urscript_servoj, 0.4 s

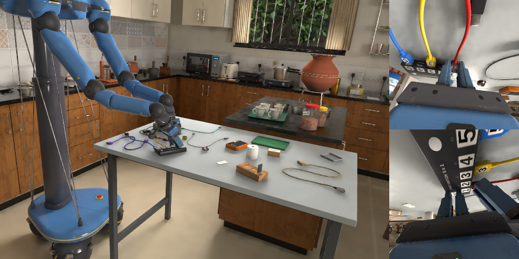R joints -1 33 52 29 -62 -56, 703 -108 40, 39 43 -82, -75 66 -1, 12. L joints -23 35 48 9 -59 -22, 661 -58 24, 33 -28 -90, 66 75 1, 19. Torso joints 705. Base. Camera 1100 -1439 556, -23 93 -30, 96 26 6
servoj([-0.0210, 0.5704, 0.9139, 0.4976, -1.0901, -0.9739]) # right
rq_move(222) # right
servoj([-0.3935, 0.6155, 0.8448, 0.1560, -1.0337, -0.3789]) # left
rq_move(205) # left
set_torso([0.705])
set_base([0.000, 0.000, 0.0000])

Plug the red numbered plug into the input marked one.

servoj([-0.0237, 0.5874, 0.8431, 0.4945, -1.0583, -0.9900]) # right
rq_move(221) # right
servoj([-0.3902, 0.6343, 0.8127, 0.1638, -1.0335, -0.3842]) # left
rq_move(172) # left
set_base([0.000, 0.000, -0.0002])
